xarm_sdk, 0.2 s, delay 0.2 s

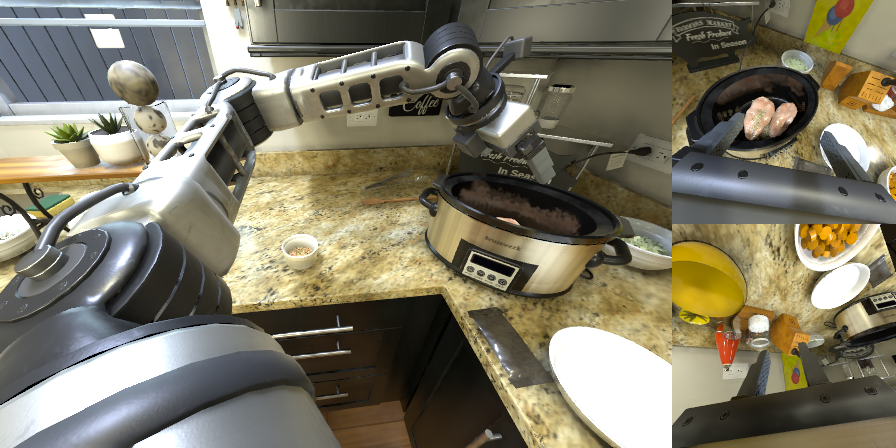R 390 -340 284, 68 19 -71, -27 96 0, 40. L 557 194 289, 70 -31 -64, -40 -92 0, 106. Base. Head 52 36. Camera 94 69 438, 50 64 -59, 79 -62 0
right.set_servo_cartesian([389.7, -339.7, 283.9, 179.7, 45.0, -164.4])
right.set_gripper_position(307)
left.set_servo_cartesian([557.1, 193.8, 288.8, 180.0, -49.9, -23.6])
left.set_gripper_position(820)
base.move(0.0, 0.0, 0.0)
head.move(52.0, 36.1)

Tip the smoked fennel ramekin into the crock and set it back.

right.set_servo_cartesian([389.4, -340.1, 283.8, 179.8, 45.0, -164.4])
left.set_servo_cartesian([533.6, 230.8, 274.2, 180.0, -49.9, -23.6])
base.move(0.1, 0.1, 0.0)
